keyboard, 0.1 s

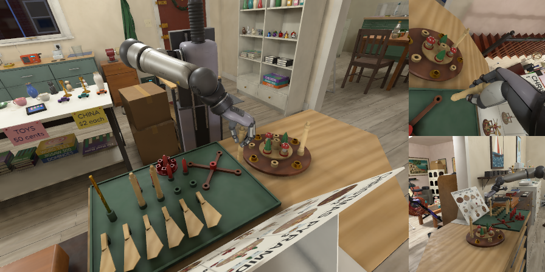R 87 322 467, 2 100 1, 97 -1 -23, 9, tips 12 25 105, 18 49 106, 3 45 104, -11 41 102. Base. Camera 485, -4 54 84, 100 7 0

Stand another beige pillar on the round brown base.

> d23 f6 w8 x9
